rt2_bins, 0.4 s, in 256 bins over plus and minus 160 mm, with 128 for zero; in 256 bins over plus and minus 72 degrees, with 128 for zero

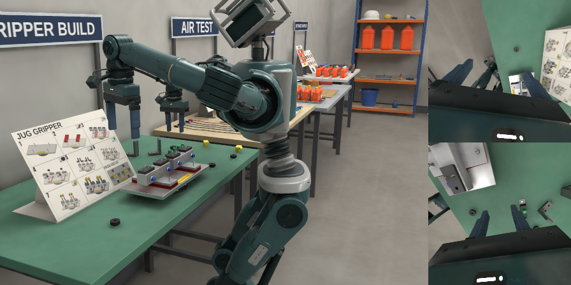R 354 -246 164, -2 0 -100, 94 -35 -2, 48. L 381 383 316, 0 0 -100, 71 -71 0, 110. Base. Camera 65 1425 578, 7 -96 -27, -100 -8 0

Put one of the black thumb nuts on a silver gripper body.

0 146 58 106 129 127 128 144 128 128 128 128 128 128 0 128 128 128
